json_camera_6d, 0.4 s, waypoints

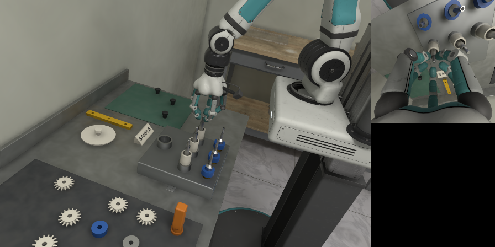R 63 -31 926, -15 83 54, -99 -15 -4, 27, tips 0 -21 146, 20 -6 147, 13 17 147, -13 17 147, -20 -7 146. Base. Camera 638, 15 -83 -54
{"arm": {"position": [0.063, -0.031, 0.926], "rotation": [-0.049, 0.544, -0.838, -0.988, -0.151, -0.040], "gripper": 0.027, "thumb": [0.000, -0.021, 0.146], "index": [0.020, -0.006, 0.147], "middle": [0.013, 0.017, 0.147], "ring": [-0.013, 0.017, 0.147], "little": [-0.020, -0.007, 0.146]}, "base": [0.000, 0.000, 0.000]}

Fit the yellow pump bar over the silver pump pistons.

{"arm": {"position": [0.063, -0.031, 0.926], "rotation": [-0.049, 0.544, -0.838, -0.988, -0.151, -0.040], "gripper": 0.138, "thumb": [0.000, -0.082, 0.149], "index": [0.103, -0.034, 0.137], "middle": [0.049, 0.067, 0.149], "ring": [-0.049, 0.067, 0.149], "little": [-0.101, -0.033, 0.138]}, "base": [0.000, 0.000, 0.000]}
